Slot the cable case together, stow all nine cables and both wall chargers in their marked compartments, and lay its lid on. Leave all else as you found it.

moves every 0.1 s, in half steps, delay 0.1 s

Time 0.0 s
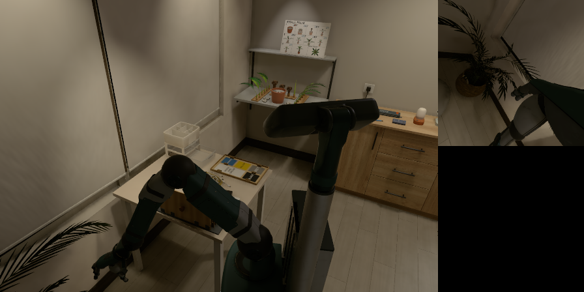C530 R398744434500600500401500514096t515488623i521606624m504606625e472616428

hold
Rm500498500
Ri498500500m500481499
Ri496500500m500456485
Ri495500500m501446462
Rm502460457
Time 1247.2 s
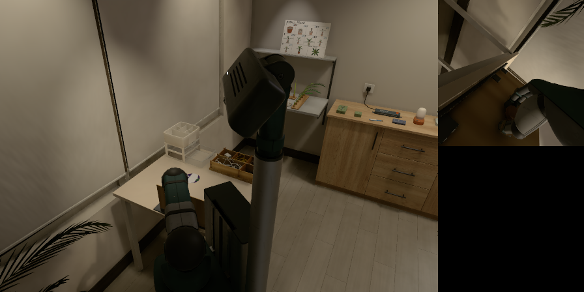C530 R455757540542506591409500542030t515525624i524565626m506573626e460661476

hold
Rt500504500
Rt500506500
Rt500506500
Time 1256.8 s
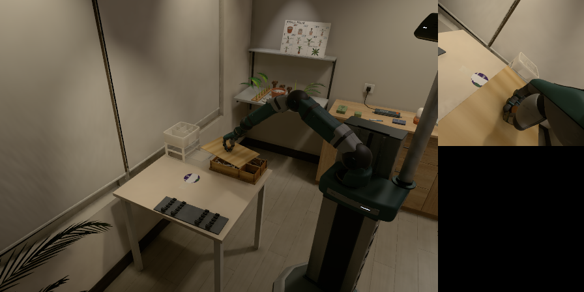C530 R519721633503600502427501568006t514542623i523555624m505571624e588616562

B434499518
R501500498 B437499516
B440499516
B443499515
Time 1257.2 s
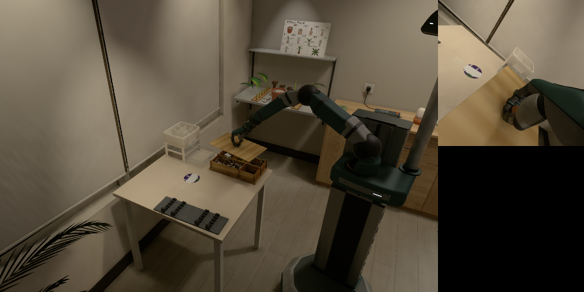C530 R531721647503600502424501565006t514542623i523555624m505571624e604616579

B447499514
B450499512
B454499511
R500498500 B458499510
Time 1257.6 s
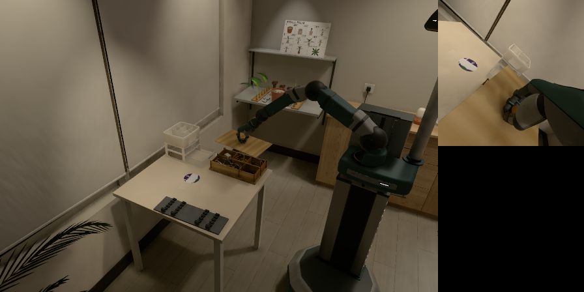C530 R540721658503600502421501561006t514542623i523555624m505571624e617616594

B462499509
B466500508
B471500507
B476500506
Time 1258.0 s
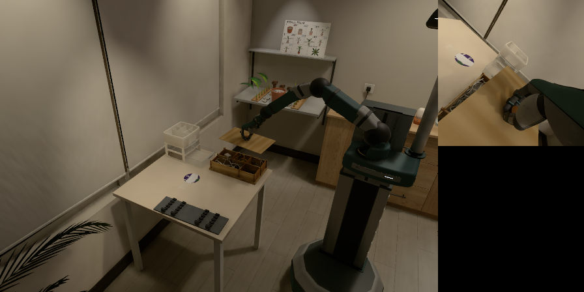C530 R547721666503600502420501559006t514542623i523555624m505571624e625616605

B480500506
B484500505
B489500504
B494500503
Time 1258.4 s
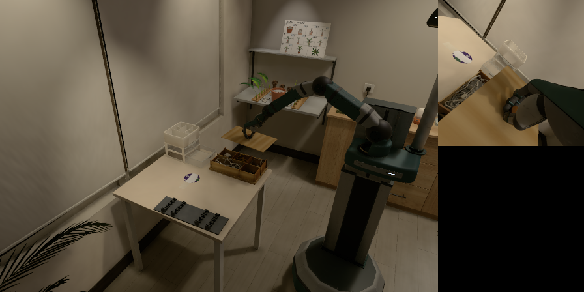C530 R550721671502600502419501558006t514542623i523555624m505571624e630616612

hold
hold
hold
hold
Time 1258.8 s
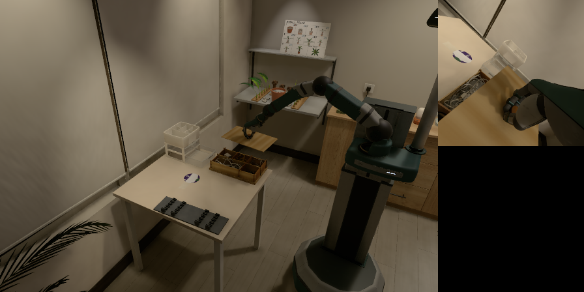C530 R550721671503600502419501558006t514542623i523555624m505571624e631616612

R478530489500496500500
R455560478501492498500t498514494m501484494
R443580471501490498500t497512495i500502501m501485495
R445576472501490498500t497511496i501503501m501486495
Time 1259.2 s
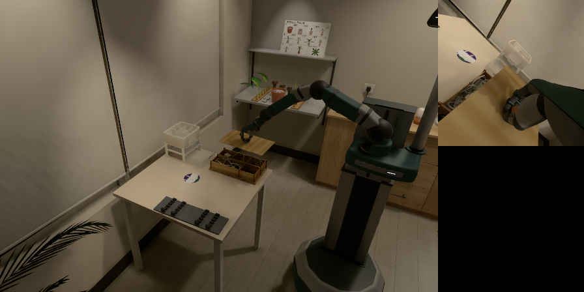C530 R543731667503600502416502554007t514542623i523555624m506571624e625626612

R451574473501490498500t497510496m500487496
R455572473500492500500t497510496m500488496
R468568483t498510496
R484560492502498501500
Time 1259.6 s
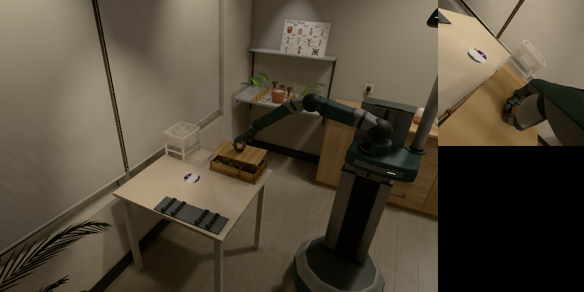C530 R535744663505600502413503550008t513541623i524556624m506571624e620638611

R495552497502498501500i500503501
R499544497t498509496m500489496
R498528499
R500510500
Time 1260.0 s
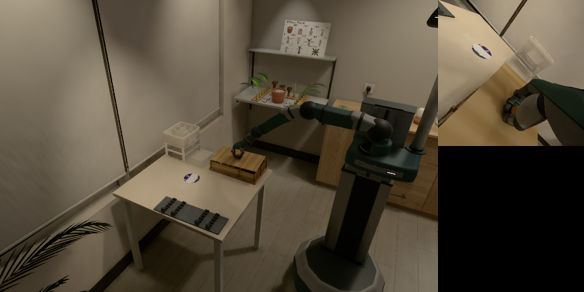C530 R533755662504600503413502549009t513540623i523556624m506571624e619649611

hold
hold
hold
Rt499510497
R500498500499502502500
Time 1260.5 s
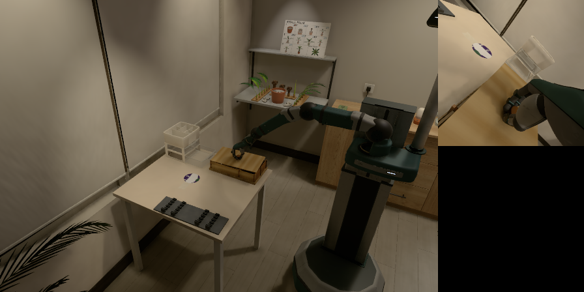C530 R533755662504600503413502549009t513540623i523556624m506571624e619650611

R499498502497504501500t500510497
R501498503495508501500t500510496
R501498503495508501500
R501498503495508501500
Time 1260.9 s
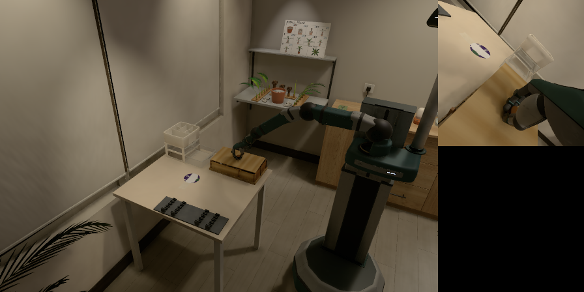C530 R533755662503600500415503552009t514540623i523557624m507571624e619651612

R499498502495508501500
R499500502496506500500
hold
hold
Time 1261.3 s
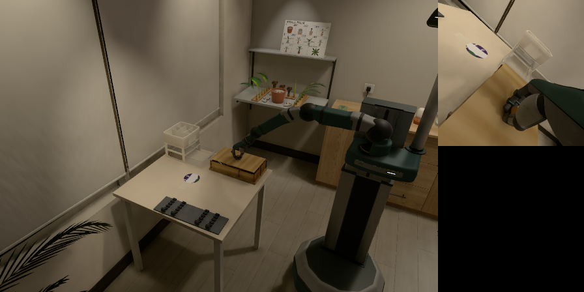C530 R533755663503600496417505556009t514540623i523557624m507571624e619652612

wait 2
R501500498
R501504498
R501504498
R500504500
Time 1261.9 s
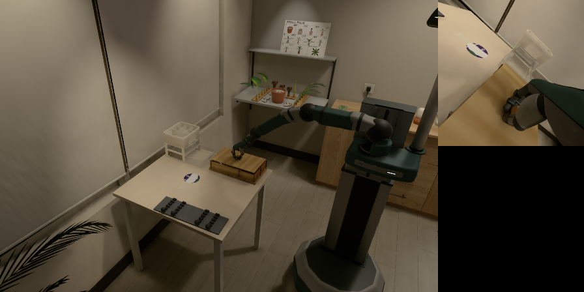C530 R533756662503600497417505556009t514540623i523557624m507571624e619652612

R502504501t501510497m499490497
R502506501
R502506501
R500506500
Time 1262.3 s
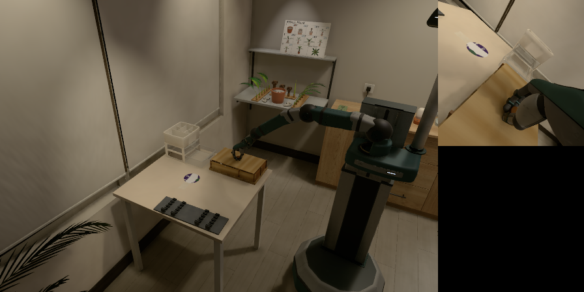C530 R533757663503600497417504556008t515541624i523557624m506570624e619653612

hold
R502506501
hold
R502506501
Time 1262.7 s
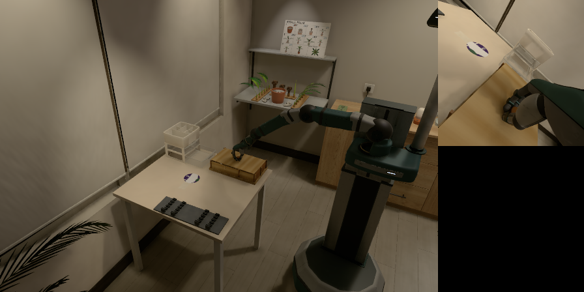C530 R533758662503600497417504556007t515541624i523556624m506570624e619654612

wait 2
R501502503
R501498503
R502498504
Rt498509496i501502501
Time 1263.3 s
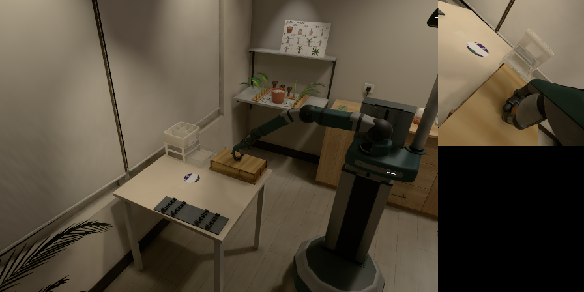C530 R533758662503600496417505556007t515541624i523557624m506570624e619654612

R504498505
R502500504
hold
R501502503
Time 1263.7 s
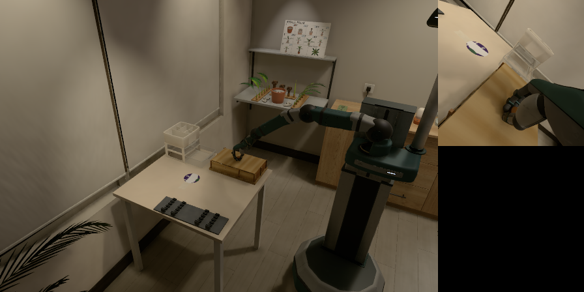C530 R534758663503600497417505556007t515541623i523556624m506570624e619654612

R501502503
R500504500
hold
hold
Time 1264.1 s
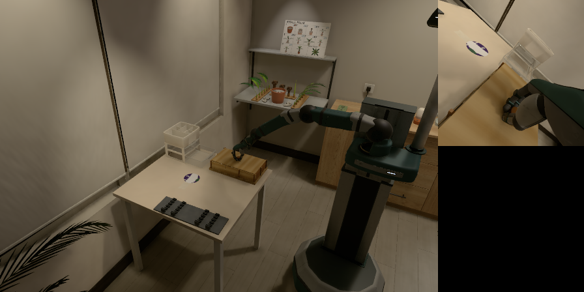C530 R533758663503600497417504556007t515540623i523556624m506569624e619654612

hold
R502502501t499505498i500502500m500496498
R502500501t500501500i500500501m500499500
Rt500498500i500502500m500502500
Rt500496500i500504500m500504500
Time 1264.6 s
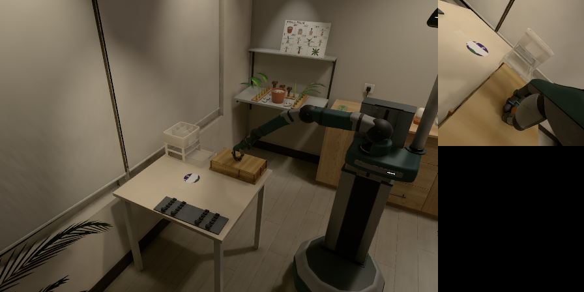C530 R533758663503600497417504556008t516539624i523556624m506569624e619654612

Rt499484500i501512500m500511500
R500496500t499469500i500524501m500526501
Rt500476500i500522501
Rt500487500m500508500
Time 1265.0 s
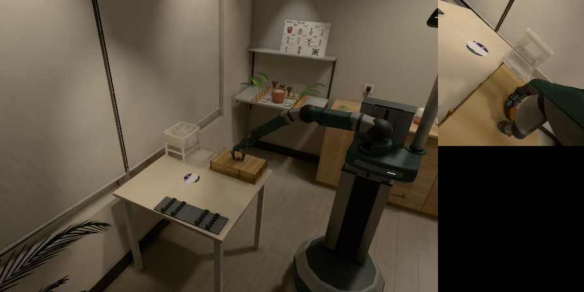C530 R534758663503600497417504556049t515518624i524574625m506588625e619654612

Rm500495500
R498498499m501490500
Rm501492500
R500496500
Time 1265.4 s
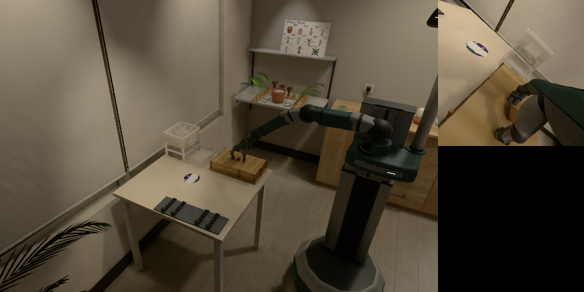C530 R533758663503600497417505556058t515511624i524583625m507585625e619654612

R500496500
R500492500
R501480498
R501464498501498498500
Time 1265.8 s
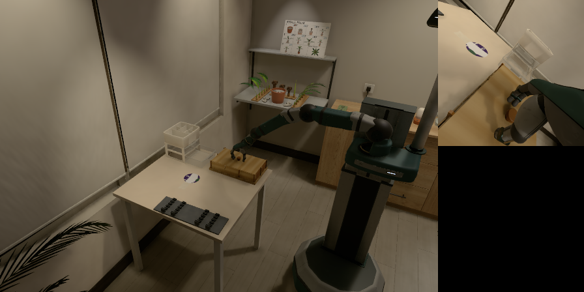C530 R533756663503600497417504556057t515511624i524583625m507583625e619653612

R493454491505490499500
R480454479514478497500
R461468460525456494500
R448484443536440491500
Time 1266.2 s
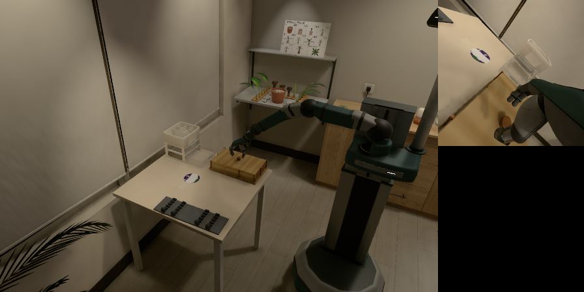C530 R531748660504600504411502546057t515511624i524583625m507583625e618646611

R439494434542432492500
R440498432546430493500
R442504433548432494500
R445512437550434495500
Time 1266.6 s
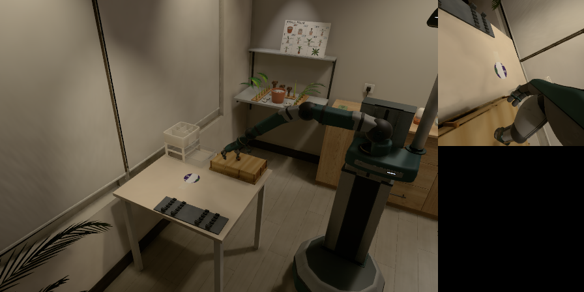C530 R519746649501593536400501500057t515511624i524583625m507583625e614646603

R446528442551436496500
R449540449555438498500
R455554455557440499500
R458560461557444499500
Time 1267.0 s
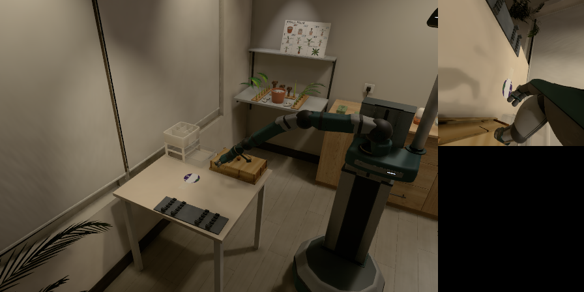C530 R507752639480575564410512458057t515511624i524583625m507583625e610654596

R460566465557448499500
R463564469553454501500
R477542479534472502500
R492516490513488501500
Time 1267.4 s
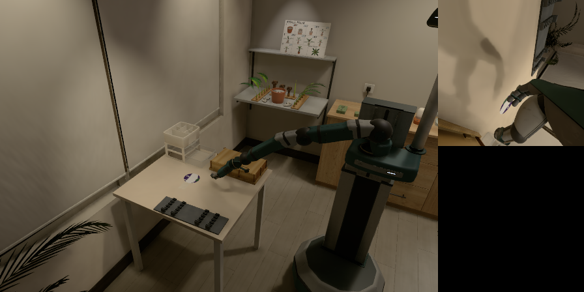C530 R499764633456548576429533438057t515511624i524583625m507583625e611676590

hold
R501500498500500500500
hold
R500500500
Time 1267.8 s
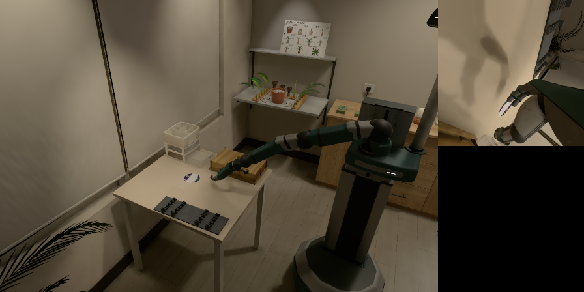C530 R498764632455546576430535438057t515511624i524583625m507583625e612681589

hold
hold
R504466486494502499500
R507430472488504497500
